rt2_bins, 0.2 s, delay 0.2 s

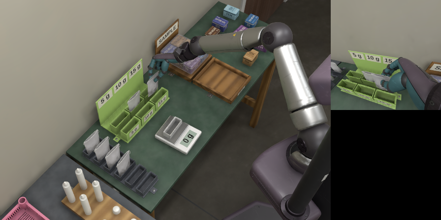R 693 239 163, -20 57 -80, 93 37 3, 5, tips 15 35 124, 24 55 126, 7 56 125, -10 41 58, -22 41 52. Base. Camera -320 757 1497, 51 -29 -81, -49 -87 0

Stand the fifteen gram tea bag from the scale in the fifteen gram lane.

0 129 128 128 128 128 128 255 128 128 128 128 128 128 128 128 128 128 128 128 128 128 128 128 128 128
